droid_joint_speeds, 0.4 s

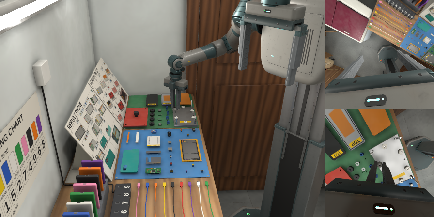R joints -52 37 39 114 -127 82 -29, 147 -613 50, 0 1 -100, -28 96 0, 19. L joints 116 37 -88 112 -64 98 -103, 500 153 562, 0 0 -100, 0 -100 0, 128. Torso joints 938. Base. Camera 1152 577 843, -54 -70 -46, -79 62 -2

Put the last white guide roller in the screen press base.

[0.00, -0.01, -0.02, -0.01, -0.01, -0.02, 0.00, 1.00, 0.00, 0.00, 0.00, 0.00, 0.00, 0.00, 0.00, 0.00, 0.000, 0.000, 0.000, 0.000]
